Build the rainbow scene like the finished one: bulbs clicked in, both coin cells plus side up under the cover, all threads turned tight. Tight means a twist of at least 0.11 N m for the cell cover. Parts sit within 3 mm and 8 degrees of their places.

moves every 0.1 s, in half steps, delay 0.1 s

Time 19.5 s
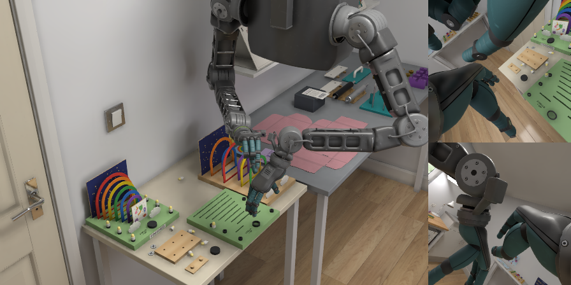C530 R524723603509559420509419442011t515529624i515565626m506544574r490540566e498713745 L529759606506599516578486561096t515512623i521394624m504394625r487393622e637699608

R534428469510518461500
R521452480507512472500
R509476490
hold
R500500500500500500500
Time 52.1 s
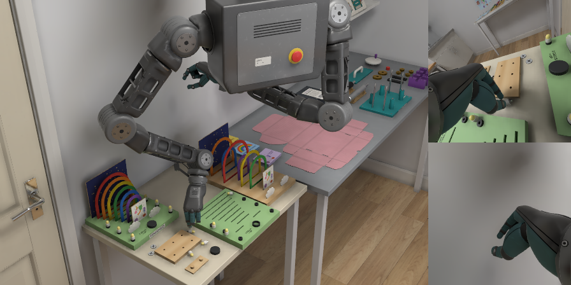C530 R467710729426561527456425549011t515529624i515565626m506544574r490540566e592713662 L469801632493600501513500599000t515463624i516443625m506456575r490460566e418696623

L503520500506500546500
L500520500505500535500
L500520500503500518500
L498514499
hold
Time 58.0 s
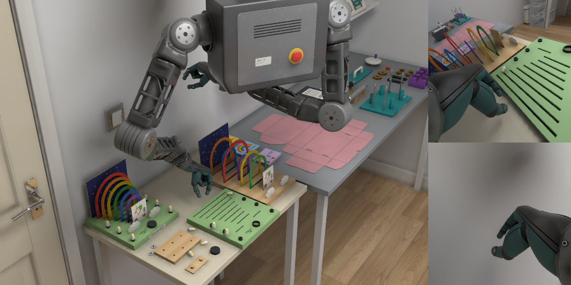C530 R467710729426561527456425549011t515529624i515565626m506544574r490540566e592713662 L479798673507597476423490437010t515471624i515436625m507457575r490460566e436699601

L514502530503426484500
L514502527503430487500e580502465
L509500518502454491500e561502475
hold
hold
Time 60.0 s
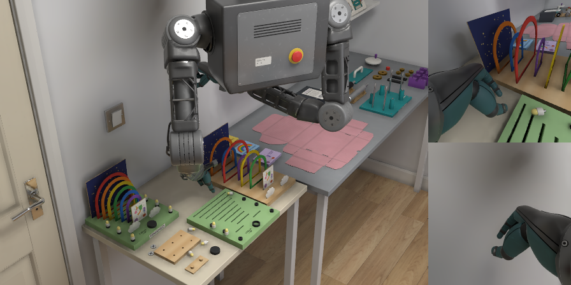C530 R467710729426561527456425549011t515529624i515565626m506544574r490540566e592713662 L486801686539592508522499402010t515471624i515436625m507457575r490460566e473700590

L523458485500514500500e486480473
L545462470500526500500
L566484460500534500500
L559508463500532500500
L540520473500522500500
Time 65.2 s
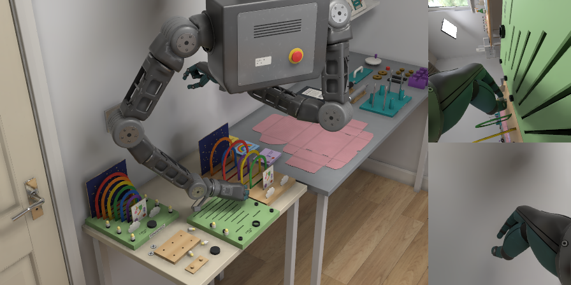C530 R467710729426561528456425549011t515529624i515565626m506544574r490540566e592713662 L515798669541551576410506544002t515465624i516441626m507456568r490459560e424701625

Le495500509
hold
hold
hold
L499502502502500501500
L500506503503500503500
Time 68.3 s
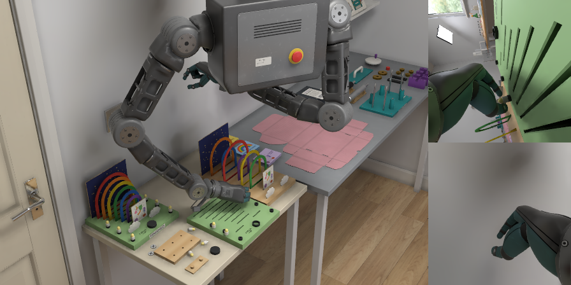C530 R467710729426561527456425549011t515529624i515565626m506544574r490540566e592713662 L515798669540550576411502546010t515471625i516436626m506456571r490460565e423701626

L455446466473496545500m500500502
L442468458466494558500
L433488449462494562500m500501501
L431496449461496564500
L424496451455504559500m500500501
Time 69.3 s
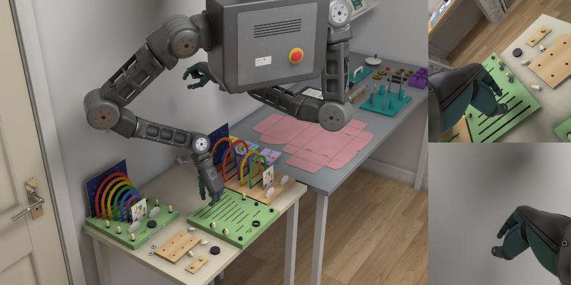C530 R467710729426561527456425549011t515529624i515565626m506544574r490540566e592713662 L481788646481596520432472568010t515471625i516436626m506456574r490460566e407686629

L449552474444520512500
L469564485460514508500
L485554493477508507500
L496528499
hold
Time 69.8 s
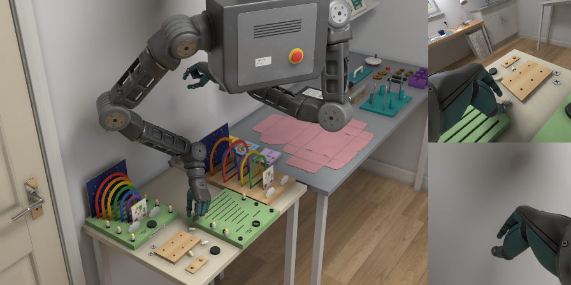C530 R467710729426561528456425549011t515529624i515565626m506544574r490540566e592713662 L470799638472595483445499584010t515471625i516436626m506456574r490460566e414695640

hold
hold
L497508495500520500500
L496516486500542500500
L498520483500552500500
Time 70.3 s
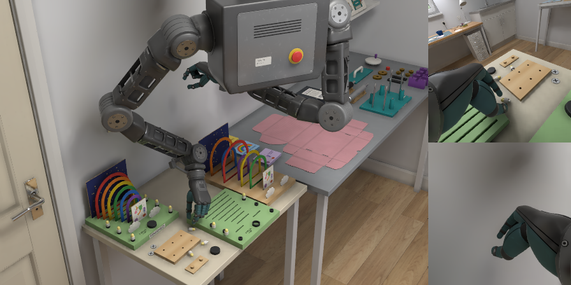C530 R467710729426561527456425549011t515529624i515565626m506544574r490540566e592713662 L469800638471594484450499586010t515471625i516436626m506456574r490460566e415696641

L498518483500552500500
L494518485500550500500
L497518485500544500500
L498518490500528500500
L498516496500512500500
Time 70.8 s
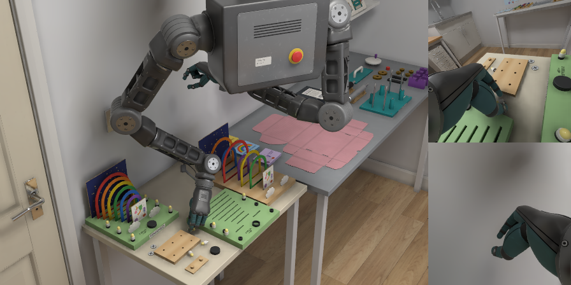C530 R467710729426561527456425549011t515529624i515565626m506544574r490540566e592713662 L468805634467594498492500600010t515471625i516436626m506456574r490460566e422701646

L498510499
hold
Lt499500500
hold
Lt498495500i500505500
Lt499495500
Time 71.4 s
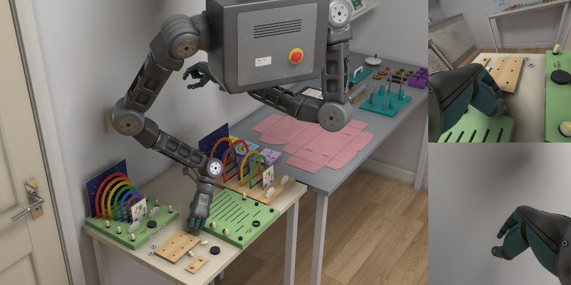C530 R467710729426561527456425549011t515529624i515565626m506544574r490540566e592713662 L468807634467594500497499600010t516470625i516436626m506456574r490460566e424702647

L500500500t499494500i500506500
Lt499494500i501506500
Lt499498499i500502499
L501500498t500494498i501506498m500500499r500500499
Lt500490496i501509496m500500497r500500497
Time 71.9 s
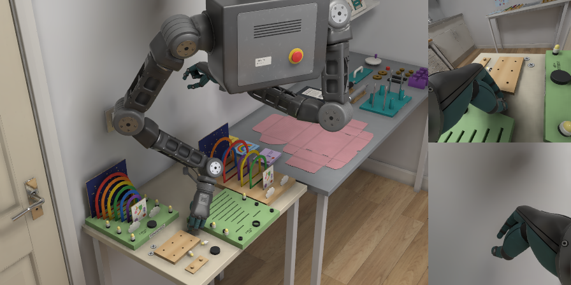C530 R467710729426561527456425549011t515529624i515565626m506544574r490540566e592713662 L468807634467594500497499600004t516467625i516441626m506456574r490460566e424702647

hold
L500498500t500493498i501506498m500500497r500500497
L500484500t500495499i501504499m500500497r500500497
L503468500501498496500m500500497
L509446502504492488500m500500497r500499498
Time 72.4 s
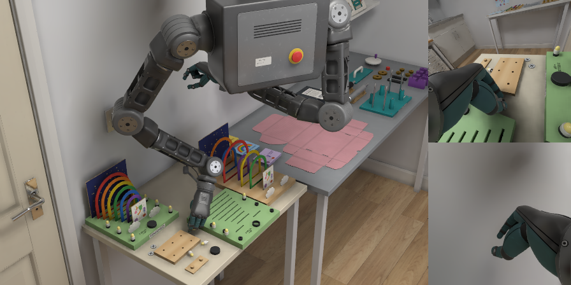C530 R467710729426561527456425549011t515529624i515565626m506544574r490540566e592713662 L468805634467594499497500600003t516466624i516442626m506456570r490460561e423702646

L519434505510484478500
L536440509518472465500
L555456511522464454500
L571478514524458448500t501494498i501507498
L577494516526456446500t501493498m500500499
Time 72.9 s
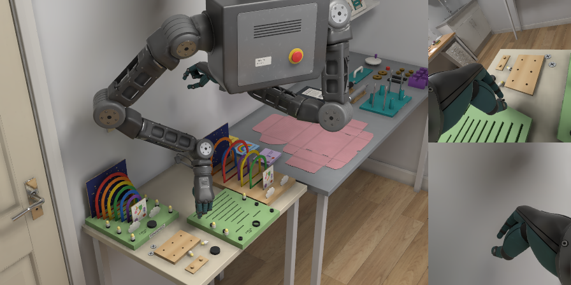C530 R467710729426561527456425549011t515529624i515565626m506544574r490540566e592713662 L478792636494599508474490596003t516466625i516441626m506456568r490459560e410691639

L580502516529454449500t501492498i501508498m500500498r500499499
L578504515533454452500t501491497i501509497m500500497r500499498
L580504513535450456500r500499498
L582506513536448459500m500499498r500499498
L584506511536448462500m500499498
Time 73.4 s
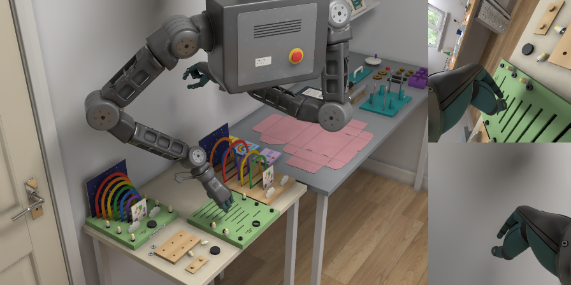C530 R467710729426561527456425549011t515529624i515565626m506544574r490540566e592713662 L499792641524589539433486573002t516466624i516442625m506456565r490458558e407686627

L585506510536450465500
L580506506534452468500
L573506505531454474500
L572506507534452481500e612524406
L581508509537446483500e638528419
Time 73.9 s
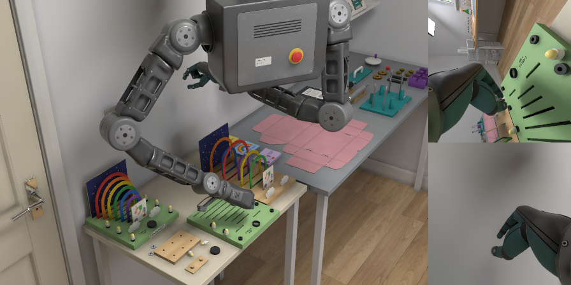C530 R467710729426561527456425549011t515529624i515565626m506544574r490540566e592713662 L519792646522565572407492535003t516466624i516442625m506455563r490457557e424692604

L586512511538442485500e659536441
L588516509537442486500e668540471
L578522509533446488500t502491498r500500499e666542508
L556536507525458492500e645542540
L535544505517472495500e615538562
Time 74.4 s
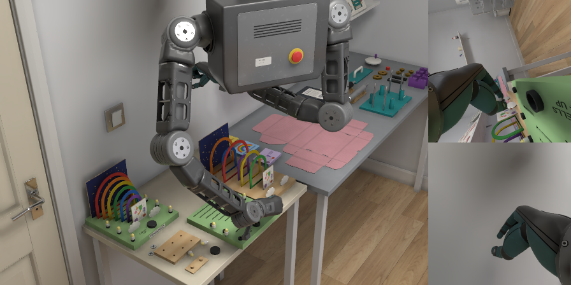C530 R467710729426561527456425549011t515529624i515565626m506544574r490540566e592713662 L538795648488538592401502487003t516466624i516442625m506455563r490457556e462701593

L512532504510486498500
hold
L497504497t501492498i501507498
Lt500494499i500505499m500501501r500500501
Lt500495499i500504499m500501502r500501502
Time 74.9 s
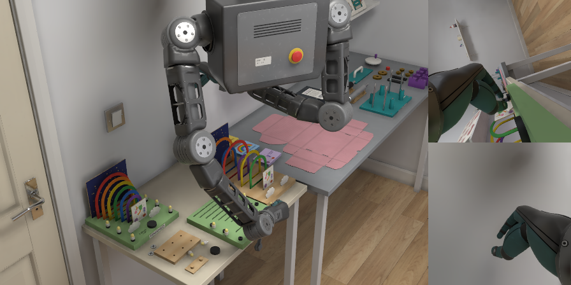C530 R467710729426561527456425549011t515529624i515565626m506544574r490540566e592713662 L540800649481533592403505478003t517466625i516442626m506455563r490457556e477707602

Lm500501503r500501503
L503500500m500501503r500501503
L506500502500502500500
L506502502
L502504501
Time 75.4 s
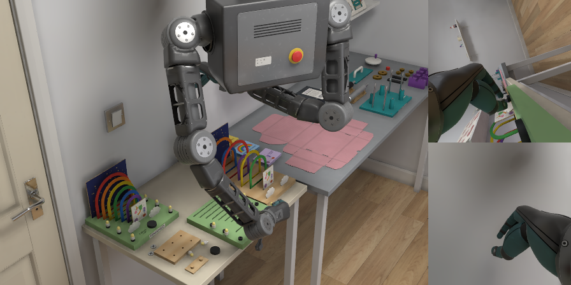C530 R467710729426561527456425549011t515529624i515565626m506544574r490540566e592713662 L541800649481533592402505479002t517466625i516441626m507457567r490458560e478707602

L500504500
hold
L499502502
L500504500
hold
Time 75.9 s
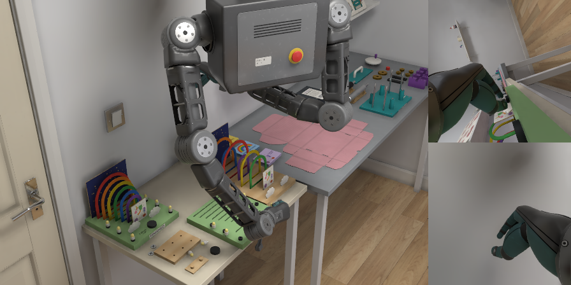C530 R467710729426561527456425549011t515529624i515565626m506544574r490540566e592713662 L541800649481533592402505479002t517466625i516441626m507457567r490458560e478707603

hold
L500502500
hold
L502504501
L500504500
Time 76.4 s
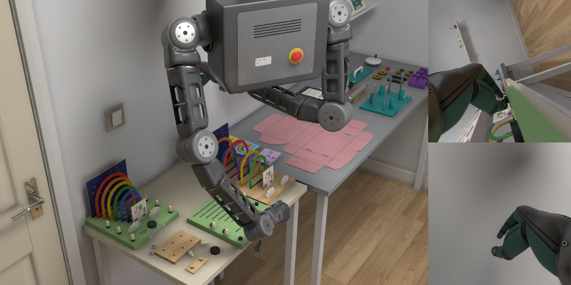C530 R467710729426561527456425549011t515529624i515565626m506544574r490540566e592713662 L541801649481533593402505479002t517466625i516441626m507457567r490458560e479707604

hold
hold
hold
Lt500497499m500500501
Lt500499500i500501500
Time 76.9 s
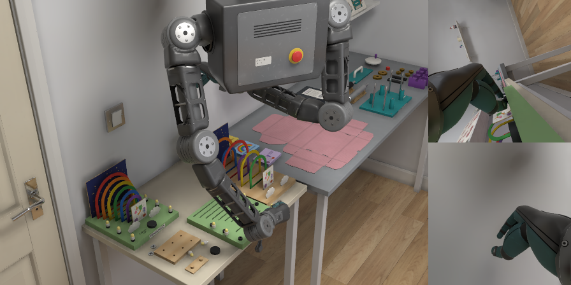C530 R467710729426561527456425549011t515529624i515565626m506544574r490540566e592713662 L541802650481533593402505479002t516466625i516441626m507457567r490458560e479708605

Lt500501500i500499500m500500499
Lt500503500i499497500m500500499
Lt500505500i499495500
Lt499507499i499492499m500500502r500501503
Lt499504499i499495499m500500505r500501504
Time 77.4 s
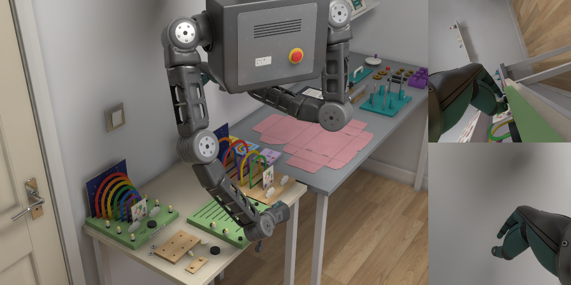C530 R467710729426561527456425549011t515529624i515565626m506544574r490540566e592713662 L541802649481533592402505479009t516470625i515437626m507457567r490458560e479708604

Li500497500r500501505
Lm499500505
L503500500m499500502
L503494500i500501500m500500502r500500501
L502474501
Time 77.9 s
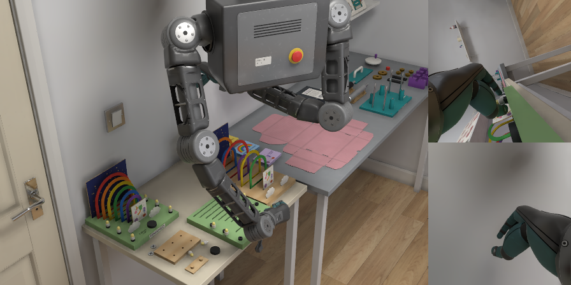C530 R467710729426561527456425549011t515529624i515565626m506544574r490540566e592713662 L542801649481533592402505479014t515473624i515433626m506457573r490460565e480708605

L494454498496500499500
L482442493484504500500
L471442492474506500500
L456450490462508500500
L436468487447510498500
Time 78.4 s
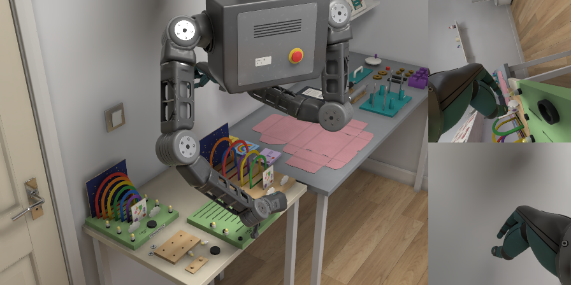C530 R467710729426561527456425549011t515529624i515565626m506544574r490540566e592713662 L538790648484545588402501481013t515473624i515433626m507457574r490460566e466700591

L420480481437514498500
L414488482434514498500
L420488484436514497500
L418492480434514496500e524448458
L410496478430516497500e504480485
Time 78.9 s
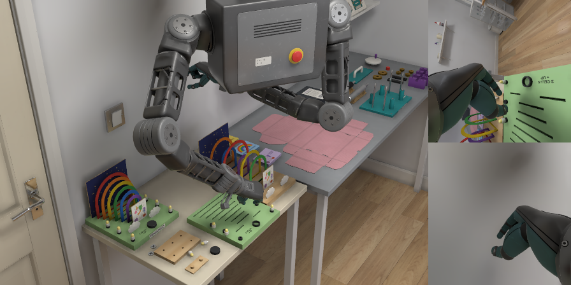C530 R467710729426561527456425549011t515529624i515565626m506544574r490540566e592713662 L518788642493585552400496493013t515473624i515433626m507457574r490460566e454681574

L404500479428516500500e481510510
L407502481428514500500
L411508482429514502500
L422518485435514501500
L444536490450510501500
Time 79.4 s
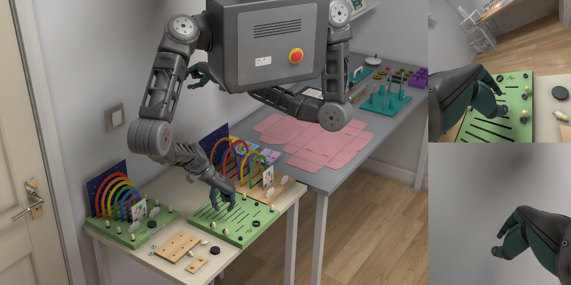C530 R467710729426561527456425549011t515529624i515565626m506544574r490540566e592713662 L495788635496600494400497509013t515473624i515433626m507457574r490460566e449683578

L470546496467506499500e502552551
L490534497483504499500
hold
hold
hold
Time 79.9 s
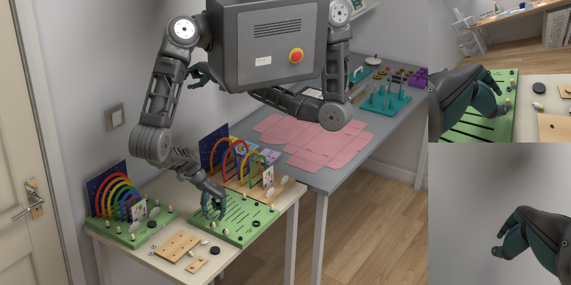C530 R467710729426561527456425549011t515529624i515565626m506544574r490540566e592713662 L489795633496596473401500514013t515473624i515433626m507457574r490460566e447693588

L499512492
L497524482
L497526482
L499518492
L498510499502498501500
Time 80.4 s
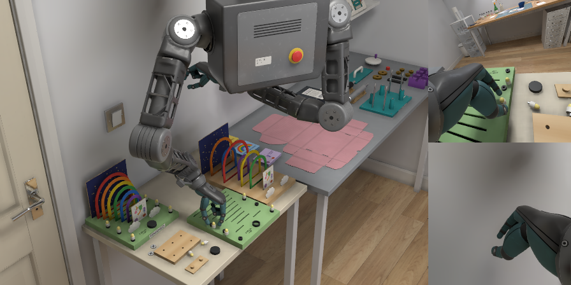C530 R467710729426561527456425549011t515529624i515565626m506544574r490540566e592713662 L488799630496596473401500514013t515473624i515433626m507457574r490460566e448694588

hold
hold
hold
Lt500496501i501506500
hold
Lt500496500i501507499
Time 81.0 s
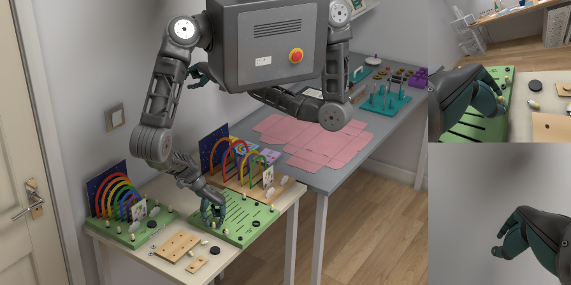C530 R467710729426561527456425549011t515529624i515565626m506544574r490540566e592713662 L488800630496596474401499513010t515471625i516436626m507457574r490460566e448694588

Lt500494500i500507500
Lt500494500
Lt500497500i500501500
Lt500496498i501505497
Lt501492497i502509496m500500497r500500497
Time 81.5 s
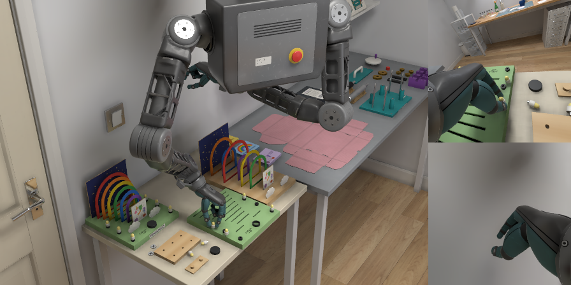C530 R467710729426561527456425549011t515529624i515565626m506544574r490540566e592713662 L488800630496596474401499513003t515467625i516441626m507457574r490460566e448694588

L500498500
L500484500t501491498m500500497r500500497
L500474503m500500497r500500497
L494482513m500500497
L490498525m500500497r500500497
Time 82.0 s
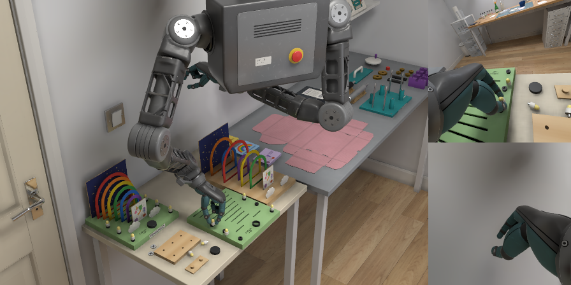C530 R467710729426561527456425549011t515529624i515565626m506544574r490540566e592713662 L488797630496596474401499513002t515467625i517443625m507457570r490460561e447692587

L492504522
L498502509t501492497m500500497r500499497
hold
hold
Lm500499497r500499498
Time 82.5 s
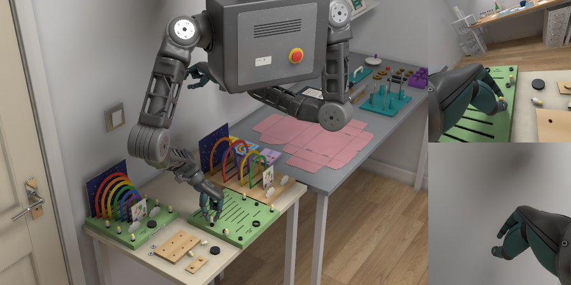C530 R467710729426561527456425549011t515529624i515565626m506544574r490540566e592713662 L487797634496596474401499513002t515467624i517443625m507456566r490459558e446694589

L503504500
L503508500498502499500
hold
L502504501500500500500
hold
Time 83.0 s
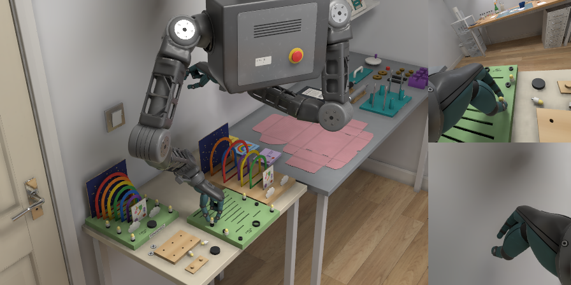C530 R467710729426561527456425549011t515529624i515565626m506544574r490540566e592713662 L487798634496596473401500514003t515467624i517443625m507455563r490458556e447695590

L500502500
L500502500
L500504500
hold
L499502502
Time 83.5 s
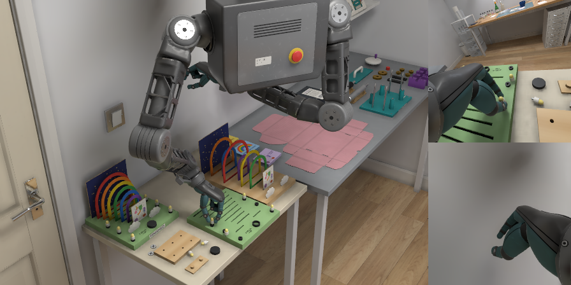C530 R467710729426561527456425549011t515529624i515565626m506544574r490540566e592713662 L487799634496596474401499513003t515467624i517443625m507455563r490458556e447695590

L500504500
L500506500
L500500500
hold
hold
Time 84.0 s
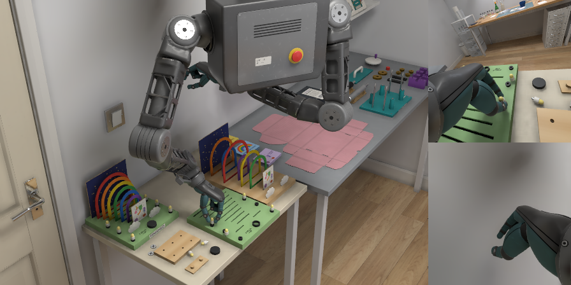C530 R467710729426561527456425549011t515529624i515565626m506544574r490540566e592713662 L487799634496596474401499513003t516467624i517443625m507455563r490458556e447695590

hold
hold
hold
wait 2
L500502500
hold
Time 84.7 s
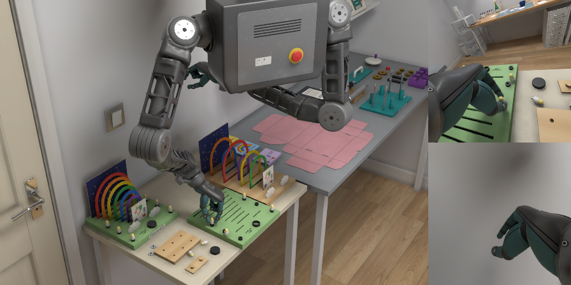C530 R467710729426561527456425549011t515529624i515565626m506544574r490540566e592713662 L487799634496596474401499513003t516467624i517443625m507455563r490458556e447695590

L502502501
hold
hold
hold
Lt500495499i500505499r500499500
